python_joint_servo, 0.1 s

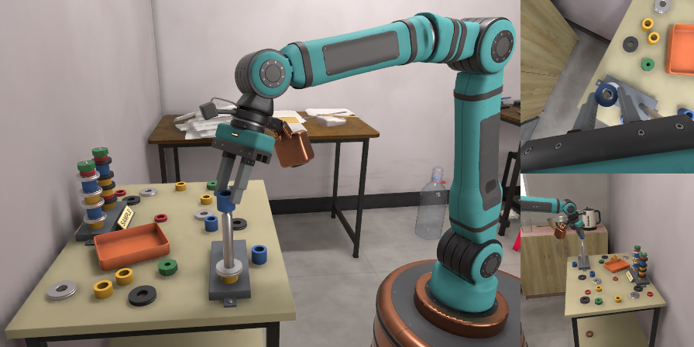R joints -25 7 92 10 59 156, 731 343 202, 29 29 -91, 71 -71 0, 33. Camera 669 1002 489, 1 -94 -35, -100 0 -1
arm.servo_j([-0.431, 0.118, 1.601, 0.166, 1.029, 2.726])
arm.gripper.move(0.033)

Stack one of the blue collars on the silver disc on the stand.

arm.servo_j([-0.431, 0.124, 1.658, 0.172, 0.968, 2.715])
arm.gripper.move(0.023)
